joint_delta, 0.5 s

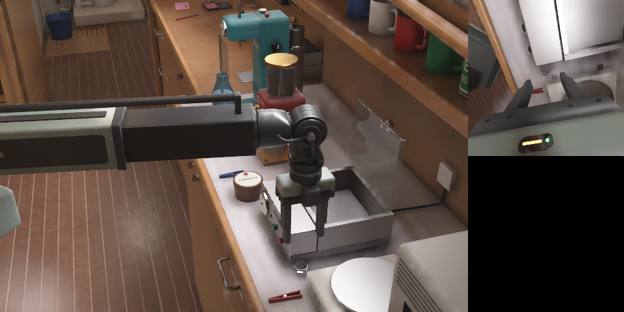R joints 56 220 0 -90 -102, 461 -617 990, 0 0 -100, 71 -70 0, 63. Torso joints 746. Camera -412 -986 1750, 73 45 -52, 51 -86 -3

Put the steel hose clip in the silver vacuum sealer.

T471
